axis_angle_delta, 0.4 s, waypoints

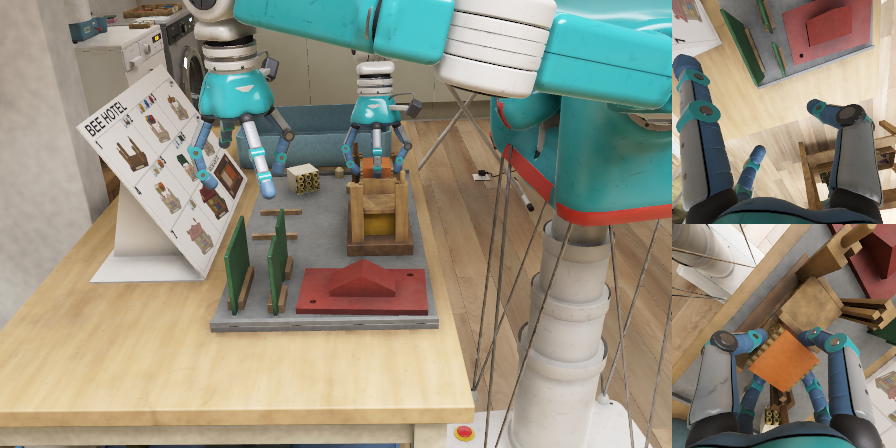R 373 -28 120, 2 20 -98, 99 -11 0, 53, tips 0 -33 123, 29 0 123, 0 34 123, -33 0 123. L 577 269 244, 0 0 -100, -95 -32 0, 68, tips 0 41 123, 95 0 110, 0 -41 123, -96 0 109. Base. Camera 514 966 515, -6 -89 -45, -100 9 -4

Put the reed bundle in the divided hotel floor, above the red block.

right position: 0.0 0.0 0.4; gripper: 5.8; thumb: 0.0 -0.3 0.0; index: 0.3 0.0 0.0; middle: 0.0 0.3 0.0; ring: -0.3 0.0 0.0
left position: 0.0 0.0 0.0; gripper: 6.9; thumb: 0.0 0.0 0.0; index: 0.1 0.0 -0.1; middle: 0.0 -0.1 0.0; ring: 0.0 0.0 0.0
base: 0.1 0.0 0.0
